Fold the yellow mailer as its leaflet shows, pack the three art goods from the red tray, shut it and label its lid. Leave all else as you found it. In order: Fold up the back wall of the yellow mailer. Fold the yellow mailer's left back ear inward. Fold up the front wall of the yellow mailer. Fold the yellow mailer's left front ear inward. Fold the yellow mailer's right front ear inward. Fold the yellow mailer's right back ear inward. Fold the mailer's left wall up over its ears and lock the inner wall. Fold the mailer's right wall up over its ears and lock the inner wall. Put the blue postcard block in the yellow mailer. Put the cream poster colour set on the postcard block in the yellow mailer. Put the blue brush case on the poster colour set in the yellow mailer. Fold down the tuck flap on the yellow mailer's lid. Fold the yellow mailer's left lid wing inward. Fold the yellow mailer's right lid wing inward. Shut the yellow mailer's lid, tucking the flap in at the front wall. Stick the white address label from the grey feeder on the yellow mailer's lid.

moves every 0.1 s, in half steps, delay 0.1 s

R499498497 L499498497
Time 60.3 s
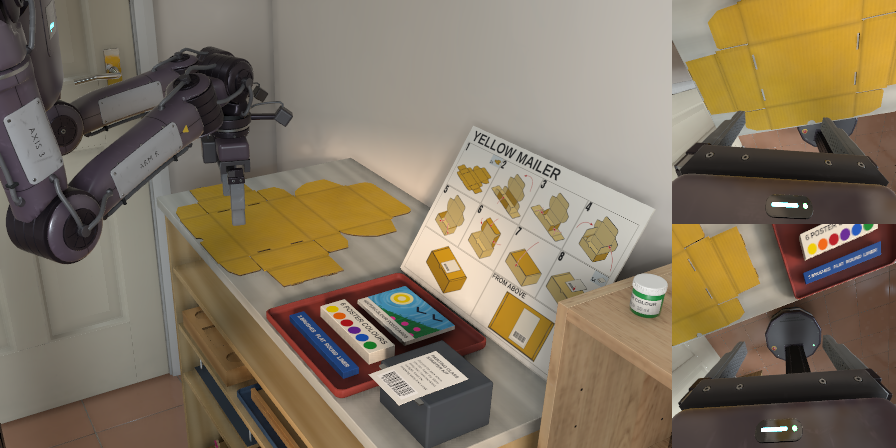C525 R459638550500600500525500403110e413609476 L441657638500600500524500403110e378610574

B500503502
B501510506
B502520512
B503530518
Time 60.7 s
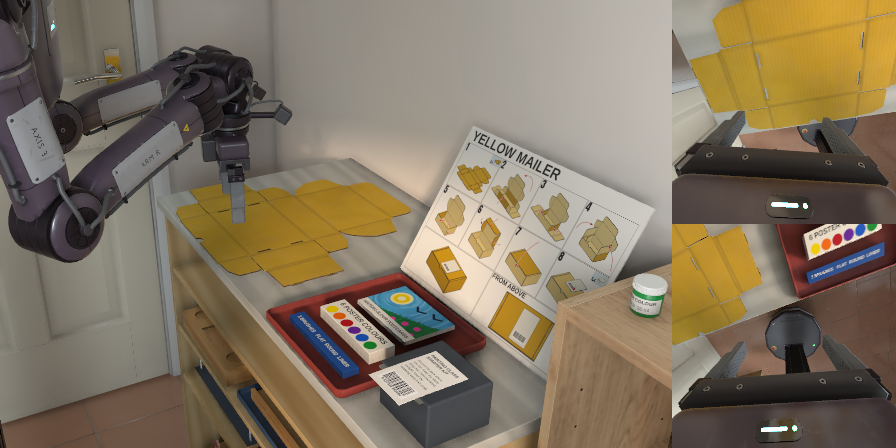C525 R458638554500600500526500404110e413609481 L439656642500600500526500404110e376610578

B503538523
B504545527
B504550531
B504552533
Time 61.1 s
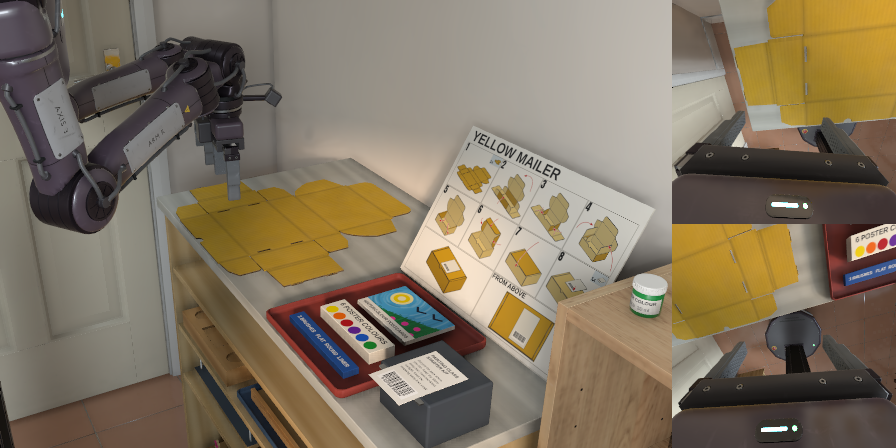C525 R452638578500600500533500406110e412609497 L427657664500600500533500406110e371610592

B503553533
B504552532
B504550530
B504546528
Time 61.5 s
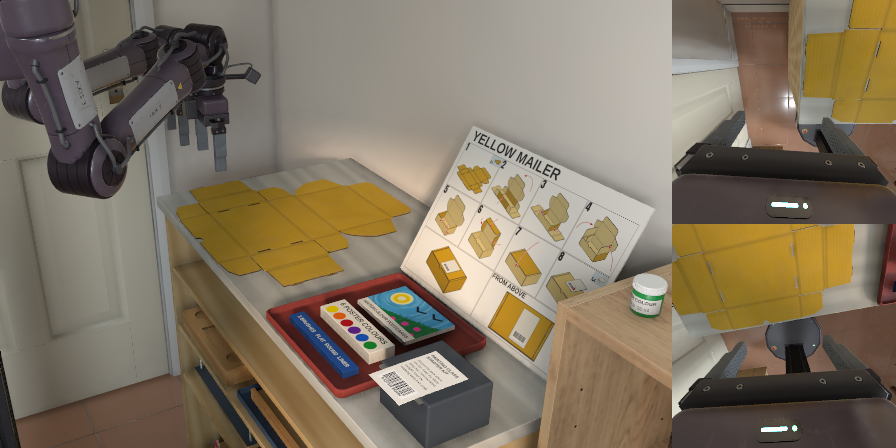C525 R440638609500600500542500409110e409609524 L406657692500600500542500409110e358610614

B503539524
B502531520
B502522514
B501513508
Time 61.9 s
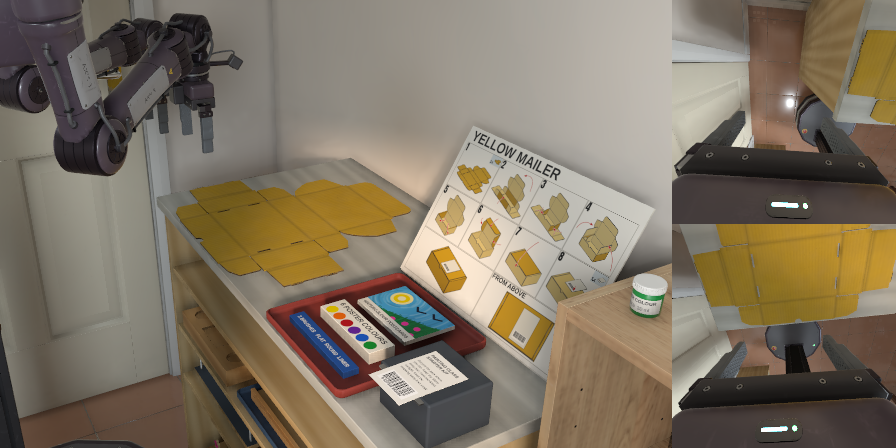C525 R430638631500600500549500413110e404609546 L390657711500600499549499413110e345610632

hold
hold
hold
hold
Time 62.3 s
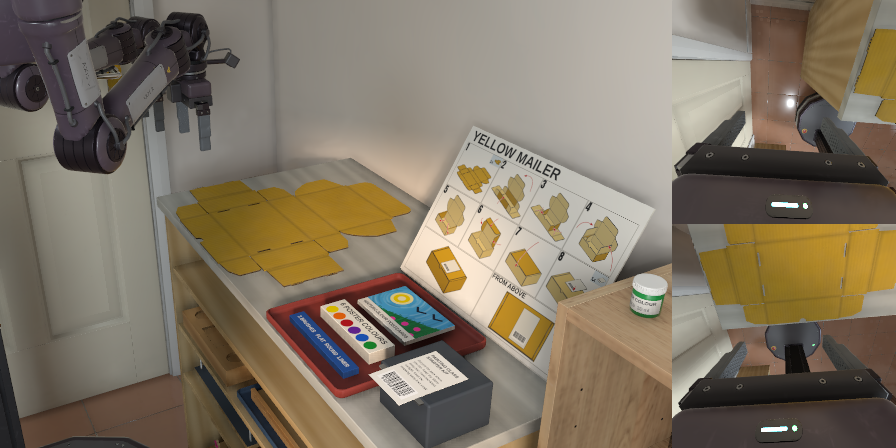C525 R430638630500600500549500413110e404609548 L389656711500600500549500413110e345610633

hold
hold
hold
hold
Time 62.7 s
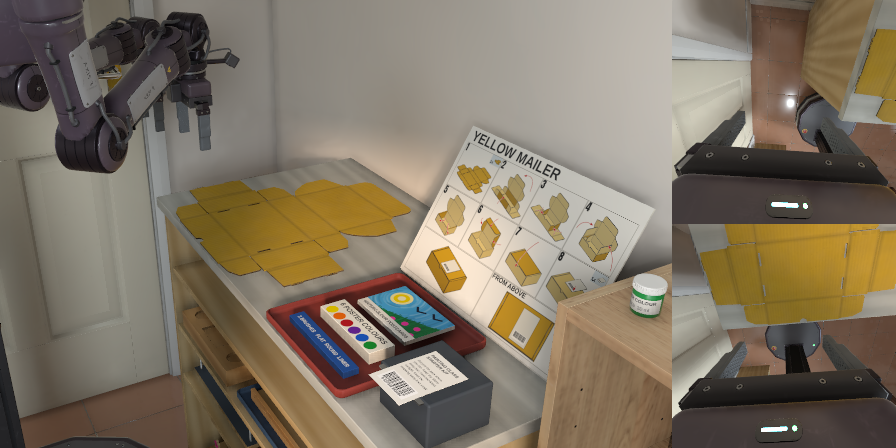C525 R429638632500600500549500413110e404609548 L389657712500600500549500413110e345610633

hold
hold
R501498498
R506496502502500496500
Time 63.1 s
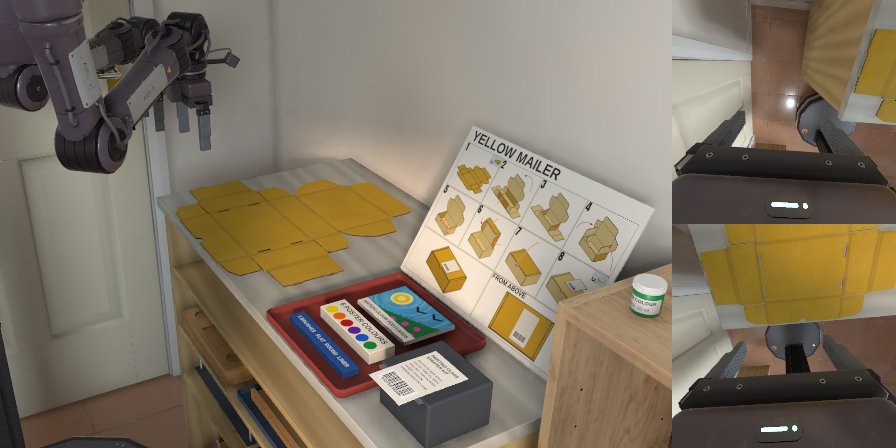C525 R429638631500600500549500413110e404609548 L389656712500600500549500413110e345610633

R516490509505498489500
R530484517509498482500
R542476524514496477500
R551466534518494471500e546492499
